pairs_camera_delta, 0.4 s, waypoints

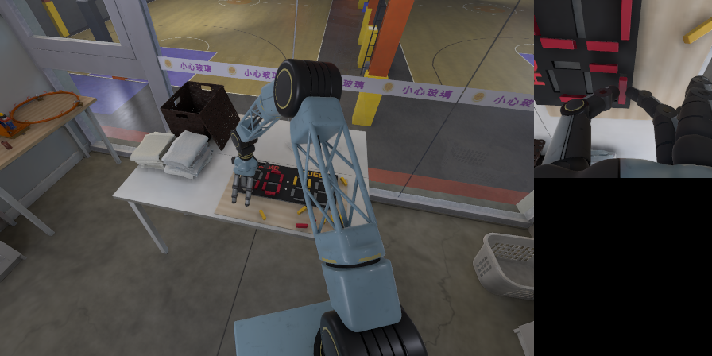R -89 28 1161, -1 68 73, -24 71 -66, 9, tips 0 -18 176, 30 113 167, 0 14 178, -30 111 168. Camera 929, 0 -68 -73

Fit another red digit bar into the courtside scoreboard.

position x=+1 y=+7 z=+8 grip=-9 thumb thumb_x=+0 thumb_y=+3 thumb_z=-1 index index_x=+0 index_y=+4 index_z=-3 middle middle_x=+0 middle_y=-6 middle_z=-2 ring ring_x=+0 ring_y=+0 ring_z=+0
